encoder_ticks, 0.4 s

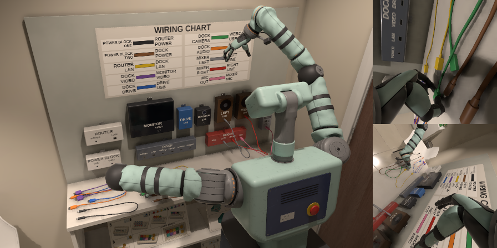R joints 141 44 -69 49 145 -116 -1, 535 -81 606, 44 -29 -85, 27 94 -19, 81, tips 13 -10 103, 18 89 104, 3 90 105. L joints 68 78 -92 117 42 -83 97, 483 383 3, 3 51 -86, -100 3 -2, 6, tips 14 -26 91, 15 -50 92, 5 -38 53. Torso joints 204. Base. Camera -506 530 921, 82 -30 -48, -34 -94 1
3655,2545,1267,2610,3693,724,2033,81,13,-10,103,18,89,104,3,90,105,2820,2939,998,3384,2523,1108,3156,6,14,-26,91,15,-50,92,5,-38,53,204,0,0,2048

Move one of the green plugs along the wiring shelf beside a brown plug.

3655,2545,1267,2610,3692,724,2033,81,13,-10,103,18,89,104,3,90,105,2820,2939,998,3384,2523,1108,3155,11,14,-22,91,16,-55,93,5,-38,53,204,0,0,2048
